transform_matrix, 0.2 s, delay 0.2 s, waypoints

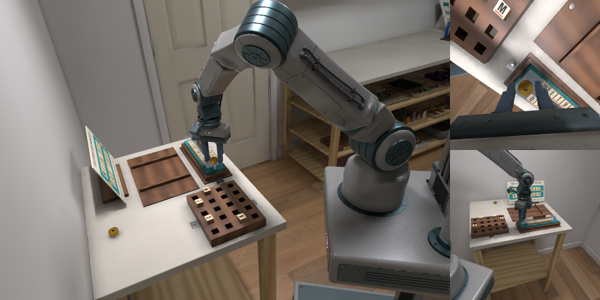R 512 -119 70, 1 0 -100, 99 -12 1, 35. Base. Camera 243 714 615, 23 -83 -51, -97 -22 -8
matrix: 0.125 0.992 0.010 0.512 0.992 -0.125 0.002 -0.119 0.003 0.010 -1.000 0.070; gripper: 0.035
base: 0.000 0.000 0.000

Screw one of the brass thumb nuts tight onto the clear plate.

matrix: -0.696 0.718 0.006 0.512 0.718 0.696 0.008 -0.119 0.001 0.010 -1.000 0.070; gripper: 0.036
